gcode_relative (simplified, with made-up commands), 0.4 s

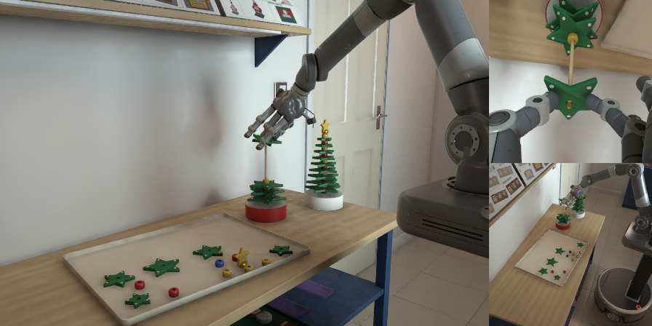R 747 -5 297, 58 13 -80, -23 97 -1, 33, tips 0 -27 175, 30 95 176, 0 29 177, -30 94 176. Base. Camera -318 916 482, 78 -59 -20, -60 -80 -1

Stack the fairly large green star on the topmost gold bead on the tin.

G91 G1 X-1.3 Y-1.1 Z6.1 A0.0 B2.3 C-0.5 S18.5
M100 (thumb) 0.0 -11.9 5.3
M100 (index) 0.0 -3.0 0.9
M100 (middle) 0.0 18.8 9.5
M100 (ring) 0.0 -2.4 0.2
M100 (base) 0.3 0.0 0.0
